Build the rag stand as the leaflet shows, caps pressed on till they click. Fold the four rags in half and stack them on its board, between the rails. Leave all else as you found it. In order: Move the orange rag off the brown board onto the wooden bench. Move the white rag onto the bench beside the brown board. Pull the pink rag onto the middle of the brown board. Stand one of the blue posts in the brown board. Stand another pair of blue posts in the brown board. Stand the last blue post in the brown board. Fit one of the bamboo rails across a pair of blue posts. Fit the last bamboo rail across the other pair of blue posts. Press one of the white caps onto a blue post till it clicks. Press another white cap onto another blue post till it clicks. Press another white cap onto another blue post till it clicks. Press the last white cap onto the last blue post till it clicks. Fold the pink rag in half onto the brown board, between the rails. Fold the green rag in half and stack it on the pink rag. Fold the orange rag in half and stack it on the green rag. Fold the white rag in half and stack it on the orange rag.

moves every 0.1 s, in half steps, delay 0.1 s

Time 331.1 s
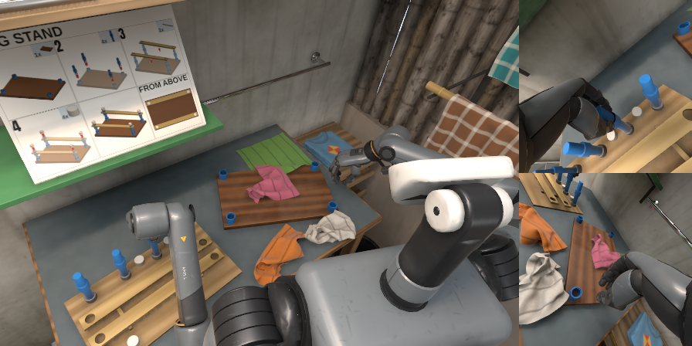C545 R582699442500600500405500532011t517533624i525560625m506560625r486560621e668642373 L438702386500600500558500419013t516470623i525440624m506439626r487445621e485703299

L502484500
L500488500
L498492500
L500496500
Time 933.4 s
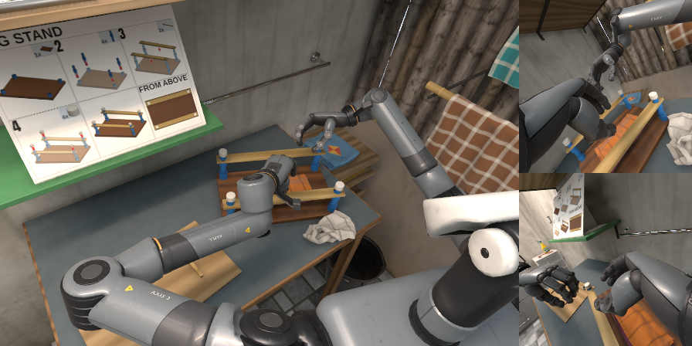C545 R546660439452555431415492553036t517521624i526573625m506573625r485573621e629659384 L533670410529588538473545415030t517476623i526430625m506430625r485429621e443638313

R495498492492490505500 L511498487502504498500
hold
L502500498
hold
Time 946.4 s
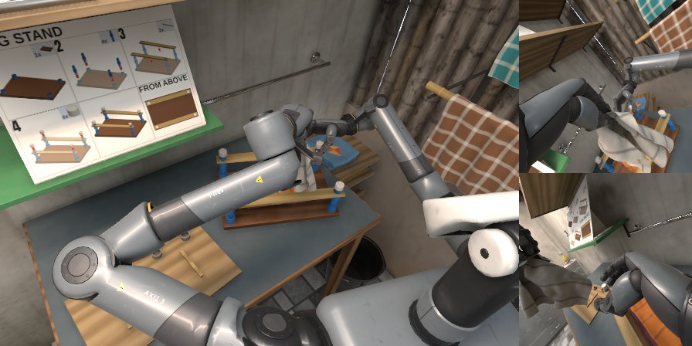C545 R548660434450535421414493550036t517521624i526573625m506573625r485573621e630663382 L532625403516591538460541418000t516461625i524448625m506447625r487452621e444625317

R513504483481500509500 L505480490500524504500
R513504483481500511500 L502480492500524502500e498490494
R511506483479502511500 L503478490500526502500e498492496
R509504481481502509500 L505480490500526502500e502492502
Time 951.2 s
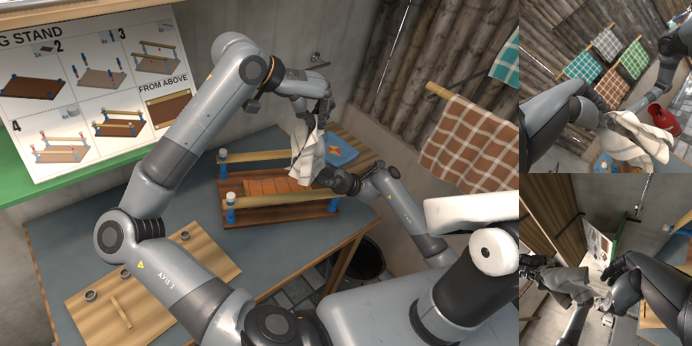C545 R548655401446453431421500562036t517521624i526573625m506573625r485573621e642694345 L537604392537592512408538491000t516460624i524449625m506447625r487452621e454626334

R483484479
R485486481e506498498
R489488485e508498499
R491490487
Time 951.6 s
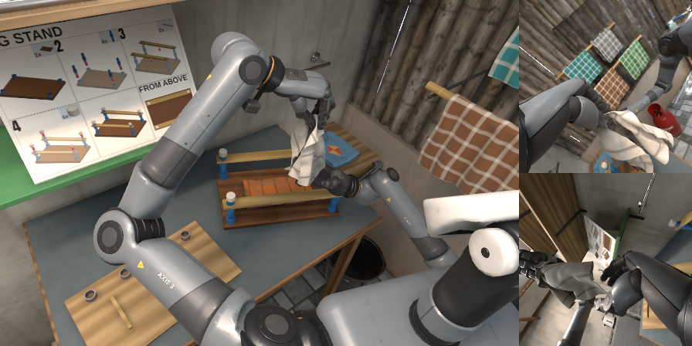C545 R545653398446453431421500562036t517521624i526573625m506573625r485573621e643694345 L537604392537592512408538491000t516460624i524449625m506447625r487452621e454626334

R493494492
hold
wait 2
Rt500506500i499494500m500495500r500495500
hold
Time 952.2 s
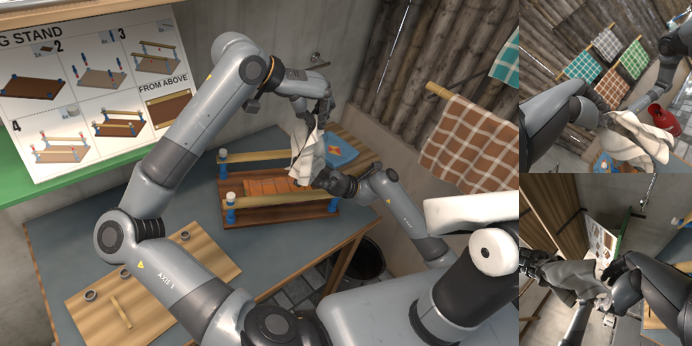C545 R544652396446453431421500562036t517521624i526573625m506573625r485573621e643694345 L537604392537592512408538491000t516460624i524449625m506447625r487452621e454626334

Rt500506500i499494500m500495500r500495500
Rt500505500i499494500m500495500r500494500
Rt500504500i499494500m500495500r500495500
Rt500504500i499494500m500495500r501494500
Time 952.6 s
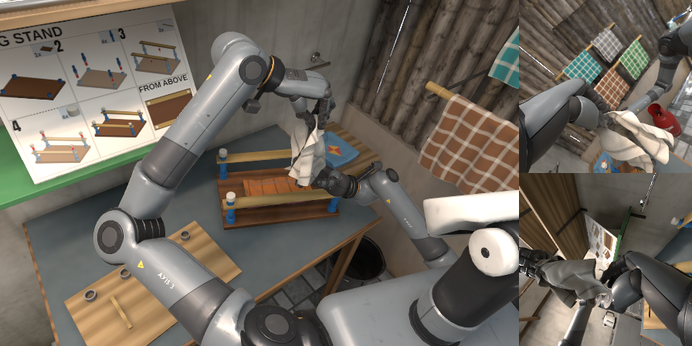C545 R544652396446453431421500562020t517528624i525564625m506566625r486566621e643694345 L537604392537592512408538491000t516460624i524449625m506447625r487452621e454626334

Rt500505500i499494500m500495500r501494500
Rt500505500i499494500m500495500r501494500
Rt500505500i499493500m500495500r501494500
Rt500505500i499493500m500495500r501494500
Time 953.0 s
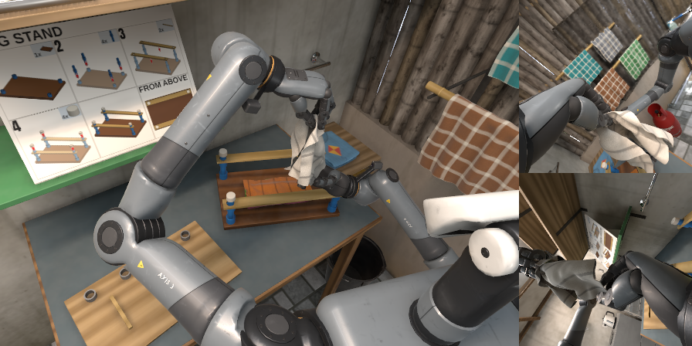C545 R544652396446453431421500562009t517533624i524558625m506561625r486559621e643694345 L537604392537592512408538491000t516460624i524449625m506447625r487452621e454626334

Rt500505500i499493499m500495500r501494500
Rt500505500i499494499m500495500r501494499
Rt500506500m500495500r501494499
Rt500507500m500494500
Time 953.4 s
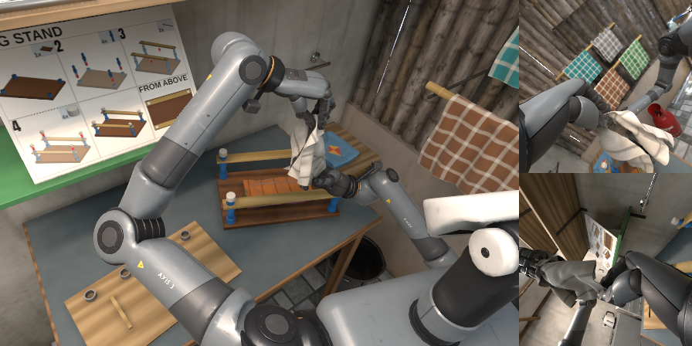C545 R544652396446453431421500562000t516537624i524552625m506554625r487552621e643694345 L537604392537592512408538491000t516460624i524449625m506447625r487452621e454626334

Rt501504499i500498499m500494499
Rt502515495i499491497m500496498
Rt504527489i499484494m500493496
Rt506536483i498479490m500491494
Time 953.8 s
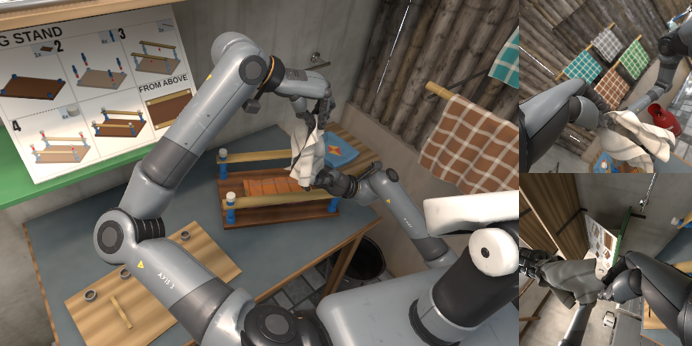C545 R544652396446453431421500562000t516538625i524551625m506551625r487548621e643694345 L537604392537592512408538491000t516460624i524449625m506447625r487452621e454626334

hold
Ri498480491
hold
hold
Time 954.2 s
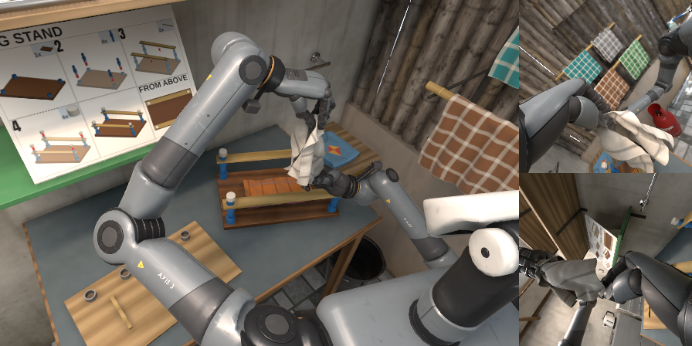C545 R544652396446453431421500562000t515540624i524551625m506551625r487548621e643694345 L537604392537592512408538491000t516460624i524449625m506447625r487452621e454626334

hold
hold
hold
hold
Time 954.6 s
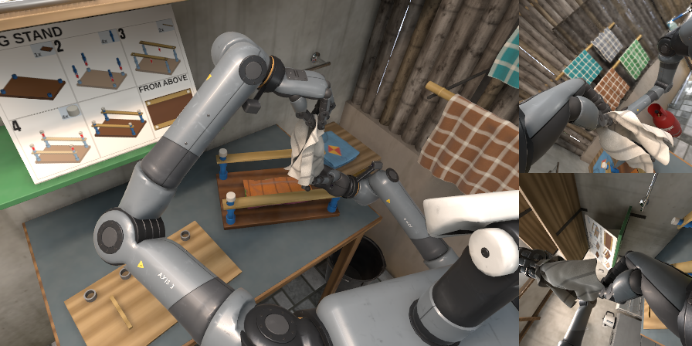C545 R544652396446453431421500562000t515540624i524551625m506551625r487548621e643694345 L537604392537592512408538491000t516460624i524449625m506447625r487452621e454626334

hold
R504496502506500496500 L494504500498496502500
R506490506512500493500 L486510499496490502500
R509486511521498489500 L476518499496484502500
R511484513525496486500 L470522498496480500500e472500460
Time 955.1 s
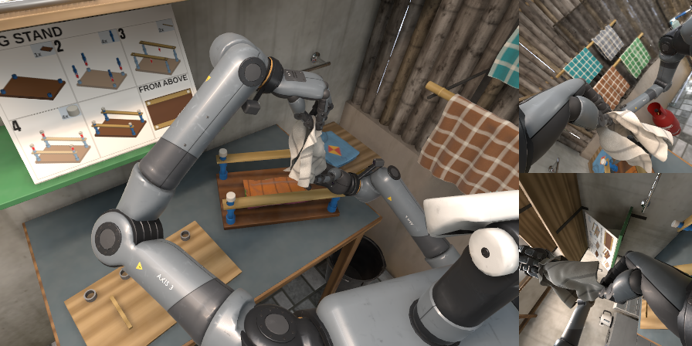C545 R545651397444459428421499561000t515540624i524551625m506551625r487548621e644692348 L535606392535593512408537486000t516460624i524449625m506447625r487452621e451626331

R511482513527496482500 L468524498494478500500
R511480513529498484500t506533484 L468524498492478501500
R511482515529498484500 L470524498490478501500
R511482515529498484500m500490495 L474524500488478499500
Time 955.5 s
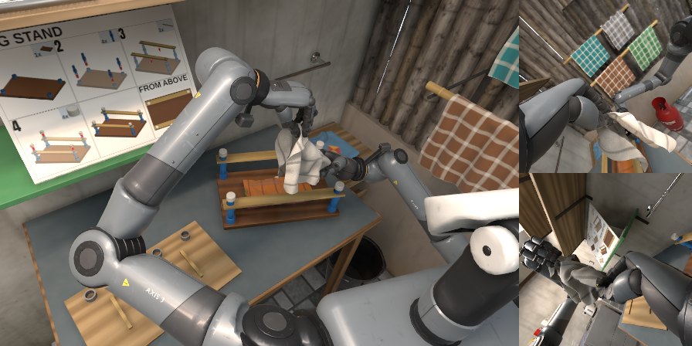C545 R547648399443479421420496559000t515541624i524551625m506551625r487548621e647686355 L529611391533593514411536471000t516460624i524448625m506447625r487452621e447626324

R511482513527496484500 L478524503488480497500
R509480513527496486500 L478522503486482497500
R507480512529496486500 L480522503486482497500
R507482510531494488500 L482522505486482497500
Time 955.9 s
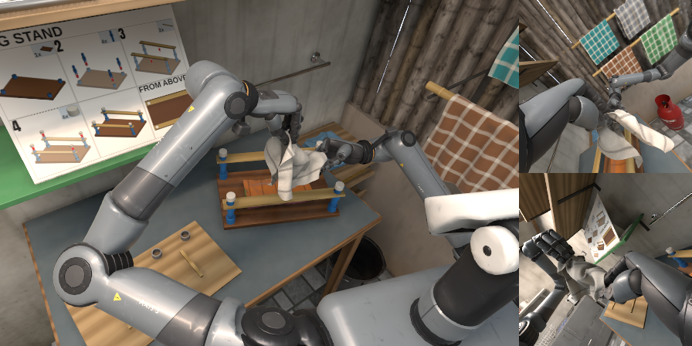C545 R549645403444503418418493556000t515541624i524551625m506551625r487548621e649678362 L523616392533594510418533454000t516460624i524448625m506447625r487452621e444627317

R505482508531494488500 L484522505484482497500
R503480508531494488500 L486520505484482495500
R503480508531494490500 L486522505484484495500
R503480508531494492500 L486522505482484495500
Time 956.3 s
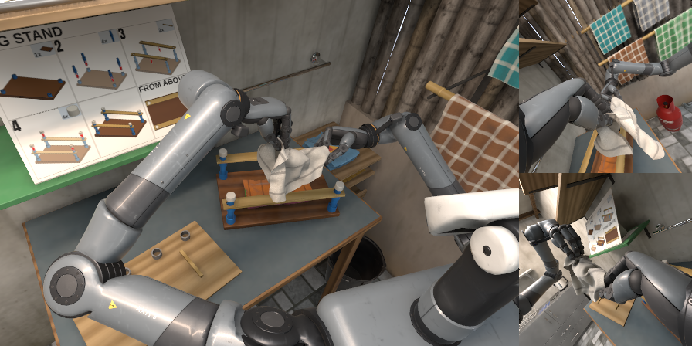C545 R551642405449528419414489550000t515541624i524551625m506551625r487548621e648671369 L520620392535594503426530440000t516460624i524449625m506447625r487452621e442627312

R502482506529492492500 L486520505482484495500
R502482506531492490500 L488520505484484495500
R502482506531492492500 L488522505484484495500
R500482504530490494500 L488522505484484495500
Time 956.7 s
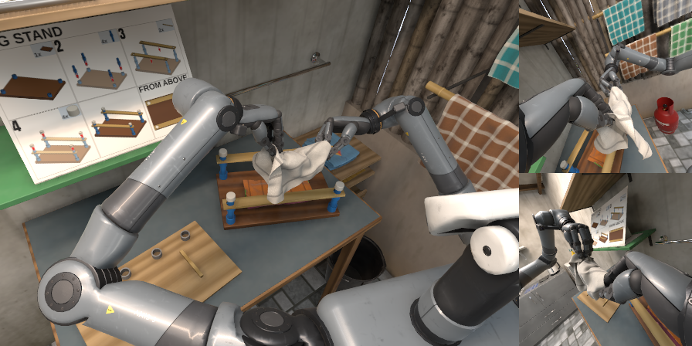C545 R551639407456549425411484542000t515541624i524551625m506551625r487548621e647664375 L517625393538592496435524428000t516460624i524449625m506447625r487452621e441627310

R498482504530490494500 L488520505484484493500
R498482504530490494500 L490520505482484493500
R500482504530490494500 L492522505483484491500
R500482504530490494500 L492520505485484491500
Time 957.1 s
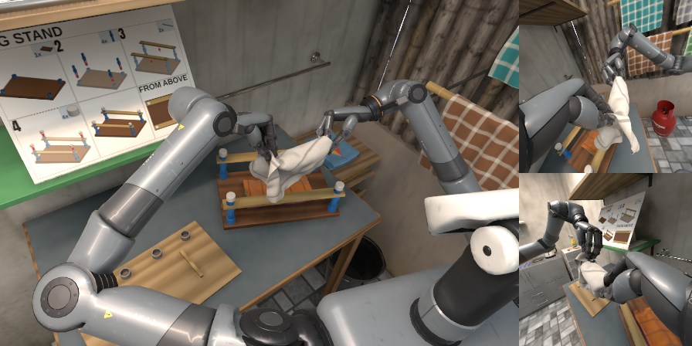C545 R551635408463567435407480531000t515541624i524551625m506551625r487548621e644658379 L514630394544589489445517418000t516460624i524449625m506447625r487452621e441627307

R498484504530490496500 L494520504485484491500
R498484502530490496500 L496520504485486491500e499496490
R498484502530488498500e493476514 L496520506485486489500
R498484500530488498500 L494520508487484489500
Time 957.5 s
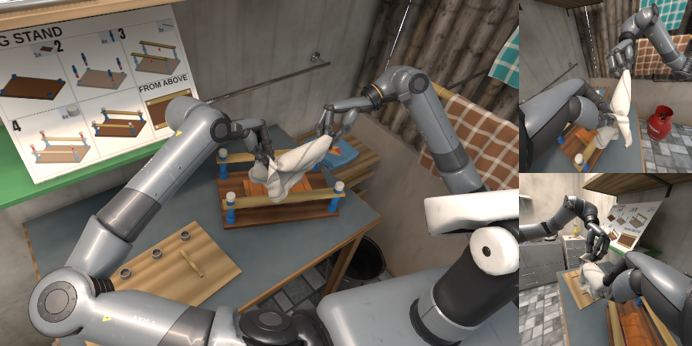C545 R551632410471582450405477519000t515542624i524551625m506551625r487548621e642653383 L513634395552584484456510411000t515460624i524449625m506447625r487452621e440627305

R496484500530488498500 L498520506487484487500
R496488500530486500500 L498522504485486487500
R496488500530486500500 L498520506485486487500
R496488500528486500500 L500520506487486487500
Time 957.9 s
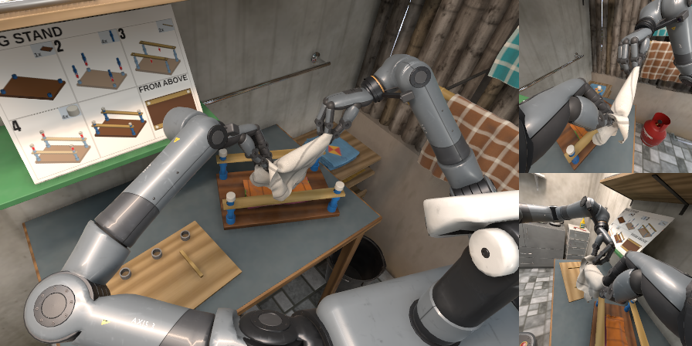C545 R551630410475591467403475504000t515542624i524551625m506551625r487548621e640648385 L513638397561577482467504406000t515460624i524449625m506447625r487452621e440627303

R498488500528486502500 L502520506487486487500
R496490500530486504500 L502520506487486487500
R496490498530484504500 L502520504487486485500
R496490498528484502500 L502520504487486485500
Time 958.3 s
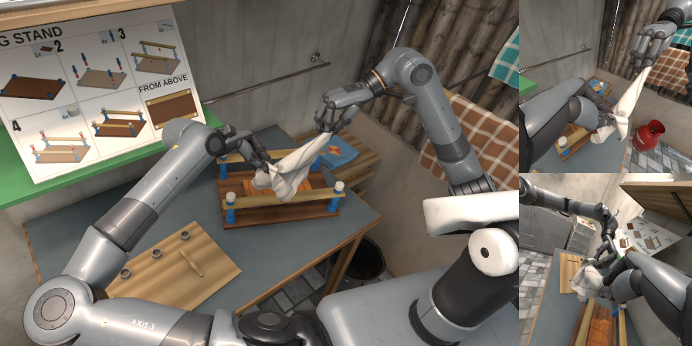C545 R550627411477596486404475488000t514542624i524551625m506551625r487548621e639646386 L513643398571568481477496403000t515460624i524449625m506447625r487452621e439629302

R496490500526484504500 L502520506487486485500
R496492498526482504500 L502520506487488485500
R496492498528482504500 L504520506487488485500
R496492498528484504500 L504520504487486485500
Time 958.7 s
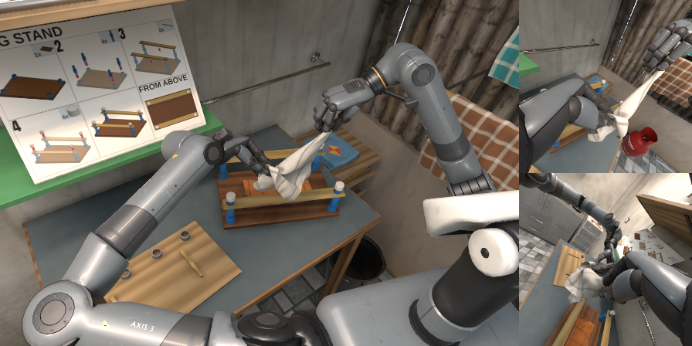C545 R549626412475597502407477471000t514542624i524551625m506552625r487548621e638645386 L514647399580558482486489402000t515460624i524449625m506447625r487452621e439630300

R496492498528484504500 L504518504487486487500
R496494498526482506500 L502518504487486487500
R498494500524484505500 L502518504489488487500
R498494500522488503500 L502516504491490487500
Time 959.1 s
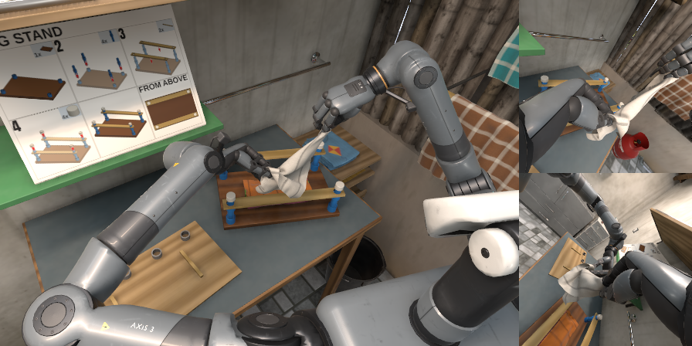C545 R548624412470594519413481455000t514542624i524551625m506552625r487548621e637645386 L515651401587547485494480402000t515460624i524449625m506447625r487452621e439632299

R498496500516490501500 L502512502493492492500
R498496498510492501500 L502508500494494496500
L500504500
L500502500
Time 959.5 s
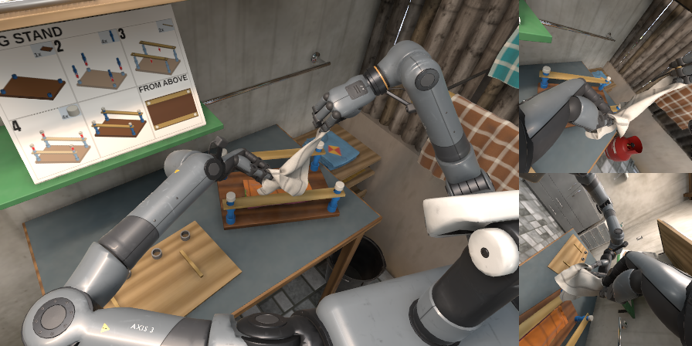C545 R547623412467590528417486446000t514542624i524551625m506552625r487548621e637645387 L516653401591540488499474403000t515460624i524449625m506447625r487452621e439632298

L500500500500500500500
R502500500502500500500
hold
R500500500
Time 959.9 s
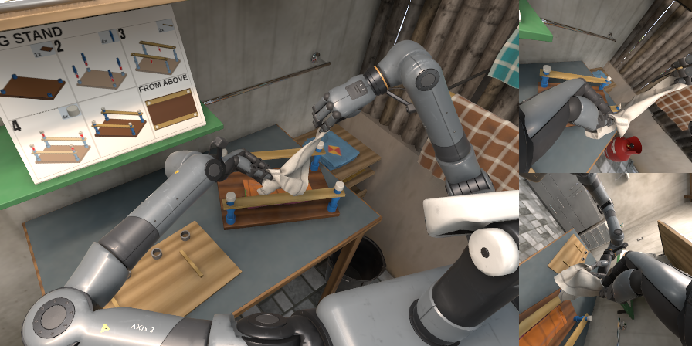C545 R547623412466590529417487445000t514542624i524551625m506552625r487548621e637645386 L516653401591540488499474403000t515460624i524449625m506447625r487452621e439632298

hold
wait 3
Lt506467485i498520491m500511495
Lt504481491i499509496m500502497r499492501
Lt502505498i501489500m500487500r498482501
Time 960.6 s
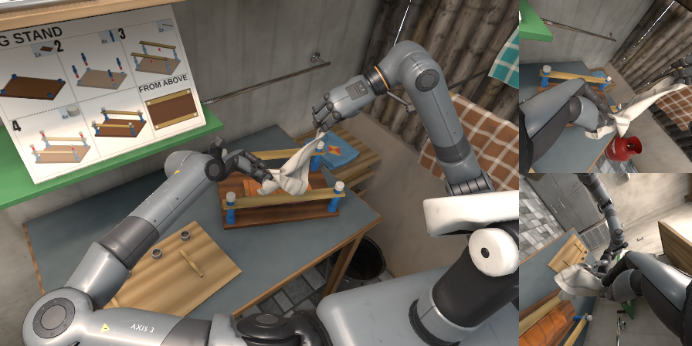C545 R547623412466590529417487445000t514542624i524551625m506552625r487548621e637645387 L516653401591540488499474403000t515461624i524449625m506447625r487450622e439632298

Lt502519500i502477500m500481500r498475500
Lt502523500i502477500m500484500
Li502484499m500488499r499490499
Lt500507499i501495499m500494499r500496499
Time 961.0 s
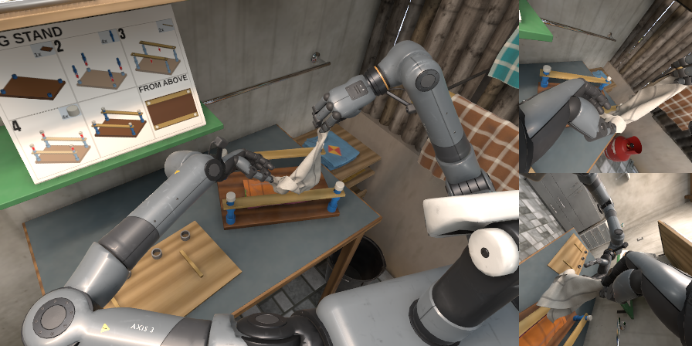C545 R547623412466590529417487445000t514542624i524551625m506552625r487548621e637645387 L516653401591540488499474403034t517479624i526427625m506429625r485427622e439632298

Lt500501500i500499500m500497500
hold
hold
hold
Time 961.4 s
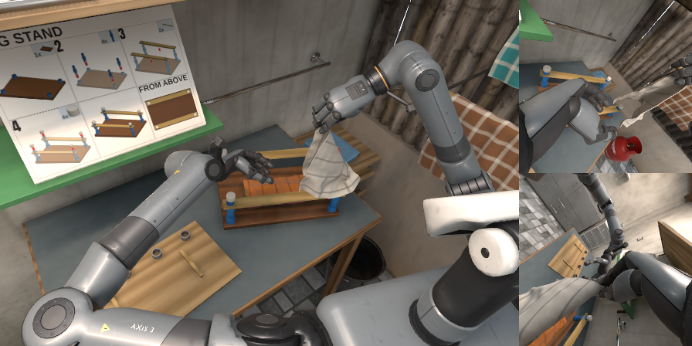C545 R547623412466590529417487445000t514542624i524551625m506552625r487548621e637645387 L516653401591540488499474403041t517482624i526425625m506425625r485425621e439632298

hold
hold
hold
hold
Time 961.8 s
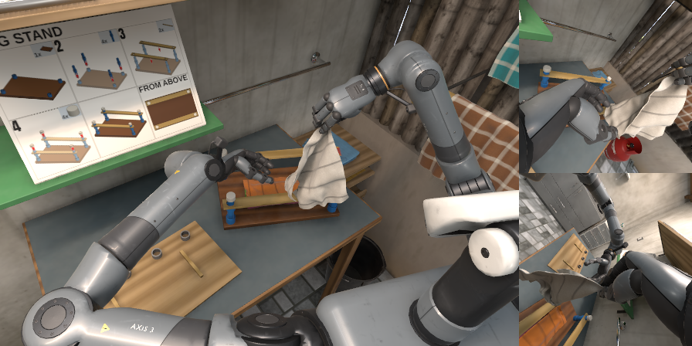C545 R547623412466590529417487445000t514542624i524551625m506552625r487548621e637645387 L516653401591540488499474403041t517482624i526425625m506425625r485425621e439632298

hold
hold
hold
hold
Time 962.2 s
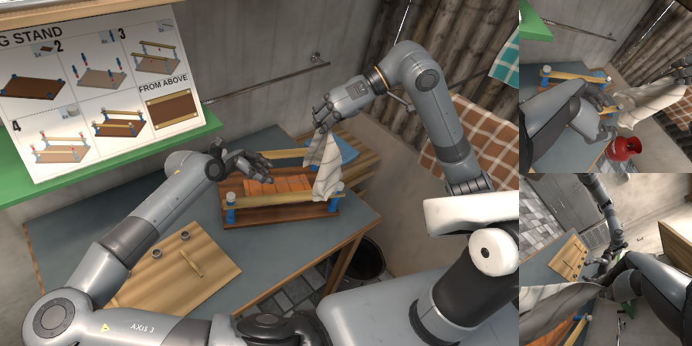C545 R547623412466590529417487445000t514542624i524551625m506552625r487548621e637645387 L516653401591540488499474403041t517482624i526425625m506425625r485425621e439632298

hold
hold
hold
L496502500
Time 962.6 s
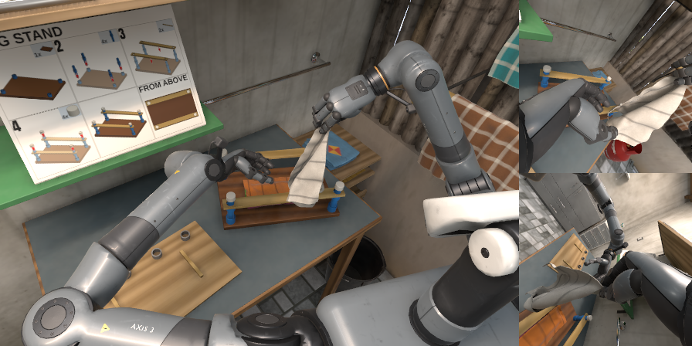C545 R547623412466590529417487445000t514542624i524551625m506552625r487548621e637645387 L516653401591540488499474403041t517482624i526425625m506425625r485425621e439632298

L492504500
L486508497500500498500
L480510497
L478510497
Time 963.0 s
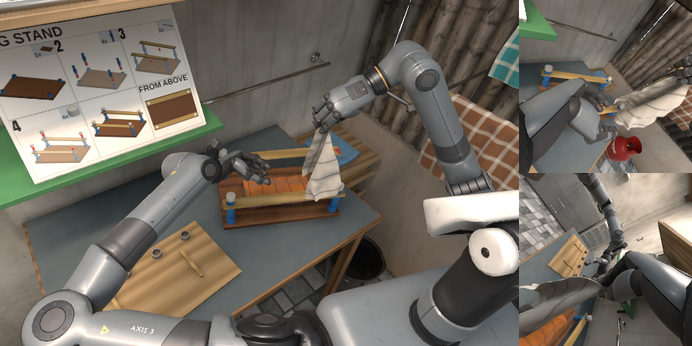C545 R547623412466590529417487445000t514542624i524551625m506552625r487548620e637645387 L513655401591539488499474403041t517482624i526425625m506425625r485425621e439633297

L480508497500498500500
L482510497
L484508497
L488506497
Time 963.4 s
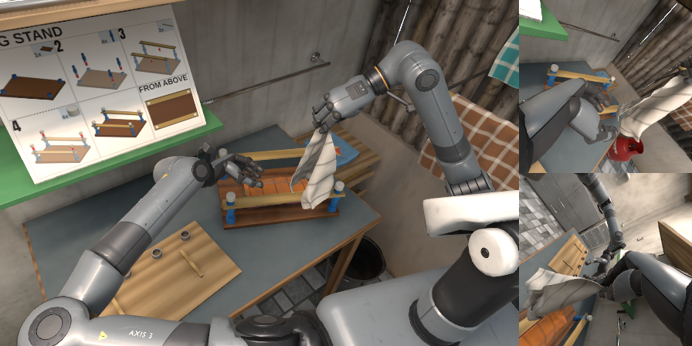C545 R547623412466590529417487445000t514542624i524551625m506552625r487548621e637645387 L509657400591539489500474403041t517482624i526425625m506425625r485425621e439633295

L492504498
hold
L500500500
hold
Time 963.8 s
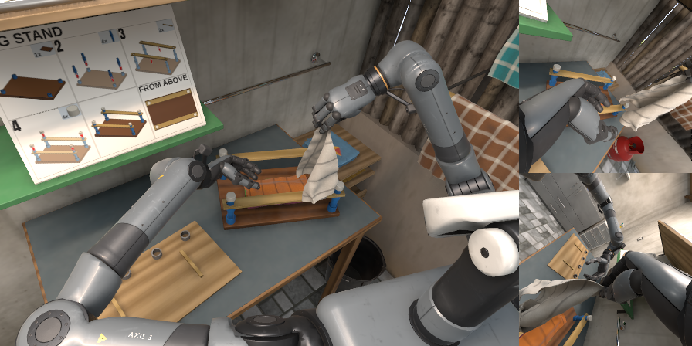C545 R547623412466590529417487445000t514542624i524551625m506552625r487548620e637645387 L508657400591539489500474403041t517482624i526425625m506425625r485425621e439633294

hold
hold
hold
hold
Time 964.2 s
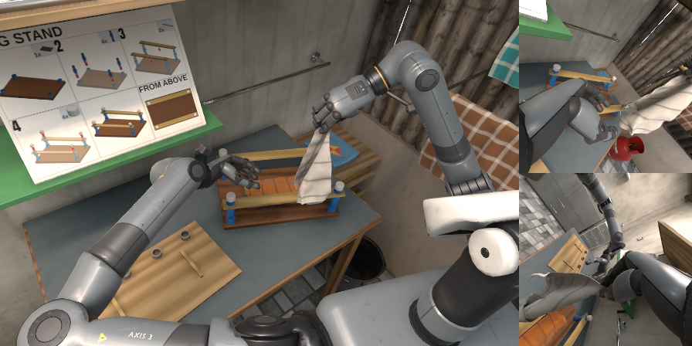C545 R547623412466590529417487445000t514542624i524551625m506552625r487548620e637645387 L508657400591539489500474403041t517482624i526425625m506425625r485425621e439633294

hold
hold
hold
hold
